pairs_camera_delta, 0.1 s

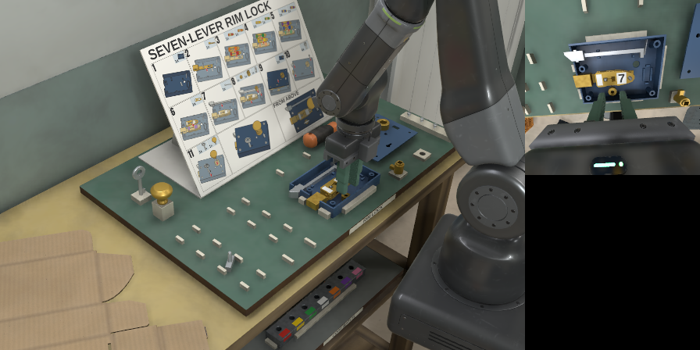R 163 15 1317, -2 80 60, 68 -43 59, 26. Base. Camera 1694, 2 -79 -61

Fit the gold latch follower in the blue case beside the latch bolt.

position x=+18 y=-22 z=+0 rotation rx=+0.3 ry=-10.7 rz=-8.2 grip=+5 | base forward=+0 left=+0 turn_left=+0.0
